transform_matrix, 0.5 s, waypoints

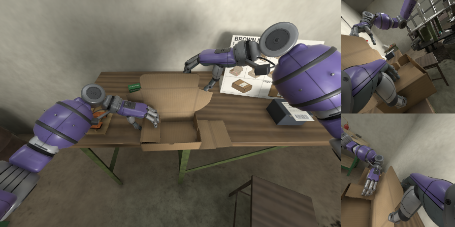R 550 -90 1042, 14 31 -94, 40 85 34, 63, tips 15 8 124, 21 86 125, 4 86 125, -13 87 121. L 494 95 864, 1 -31 -95, -4 95 -31, 53, tips 15 -13 125, 21 -81 125, 4 -81 125, -12 -82 121. Base. Head 0 48. Camera 167 0 1306, 67 0 -74, 0 -100 0
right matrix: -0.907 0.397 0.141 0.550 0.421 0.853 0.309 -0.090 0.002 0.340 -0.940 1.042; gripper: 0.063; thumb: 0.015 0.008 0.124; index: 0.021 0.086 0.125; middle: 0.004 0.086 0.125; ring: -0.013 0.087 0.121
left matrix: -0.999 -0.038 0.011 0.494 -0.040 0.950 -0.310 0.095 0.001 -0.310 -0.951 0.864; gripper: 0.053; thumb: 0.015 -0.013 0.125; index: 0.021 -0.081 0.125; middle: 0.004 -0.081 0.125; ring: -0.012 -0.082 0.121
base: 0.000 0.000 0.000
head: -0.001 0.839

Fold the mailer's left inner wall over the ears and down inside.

right matrix: -0.907 0.396 0.142 0.549 0.421 0.853 0.309 -0.089 0.002 0.340 -0.940 1.042; middle: 0.004 0.086 0.126
left matrix: -0.999 -0.048 0.007 0.495 -0.049 0.988 -0.147 0.100 0.000 -0.148 -0.989 0.840; gripper: 0.027; thumb: 0.015 -0.028 0.123; index: 0.021 -0.067 0.124; middle: 0.004 -0.072 0.124; ring: -0.012 -0.069 0.121
head: 0.000 0.837
